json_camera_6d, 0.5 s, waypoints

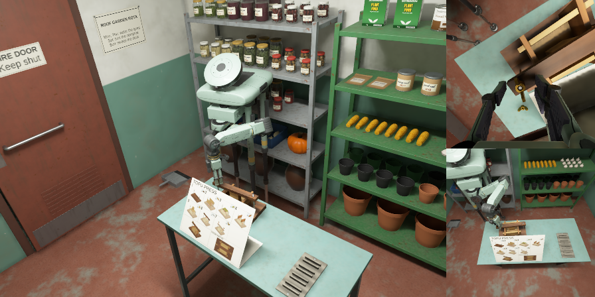R -35 174 1886, 10 84 53, 34 47 -82, 54. Base. Camera 2105, -10 -84 -53
{"arm": {"position": [-0.035, 0.174, 1.886], "rotation": [0.936, -0.263, 0.233, 0.336, 0.472, -0.815], "gripper": 0.054}, "base": [0.000, 0.000, 0.000]}

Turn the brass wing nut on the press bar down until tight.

{"arm": {"position": [-0.035, 0.174, 1.886], "rotation": [0.939, -0.260, 0.227, 0.328, 0.474, -0.817], "gripper": 0.000}, "base": [0.000, 0.000, 0.000]}
